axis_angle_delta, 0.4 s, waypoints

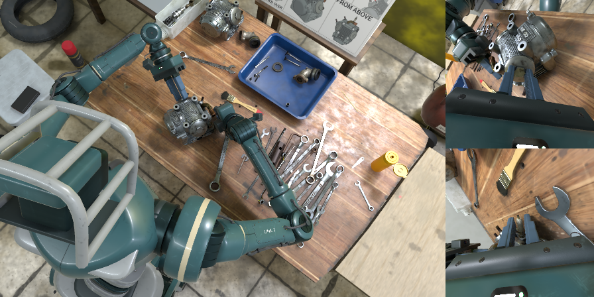R 475 -128 28, 46 51 -73, -48 -55 -69, 18. L 468 -1 88, -56 -62 -55, -13 72 -68, 22. Base. Camera 18 -276 1098, 30 8 -95, 31 -95 2

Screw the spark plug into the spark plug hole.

right position: 0.0 0.0 0.0; rotation: -0.08 1.00 0.01 0.2; gripper: 0.0
left position: -0.2 0.0 0.0; rotation: -0.62 -0.48 -0.62 1.1; gripper: 1.0
base: 0.0 0.0 0.0
